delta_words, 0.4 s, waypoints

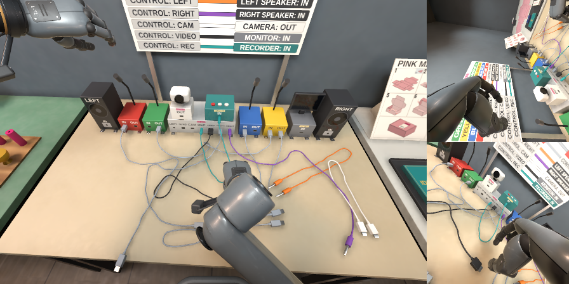R 51 494 248, 7 100 6, -1 -6 100, 17, tips 16 23 124, 26 69 125, 6 44 75, -13 40 67. L -263 193 462, 4 66 75, -94 28 -19, 19, tips 17 -22 123, 26 -71 125, 6 -44 75, -13 -40 67. Base. Head 0 50. Camera 600, 0 77 64, 100 0 0

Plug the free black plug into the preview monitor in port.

R left 6 down 40 near 1 tipnear 3 cw 24 tipleft 12 open 1t500500500i500500500m500500500r500500500 L up 1 close 1t500500500i500500500m500500500r500500500 B500500500
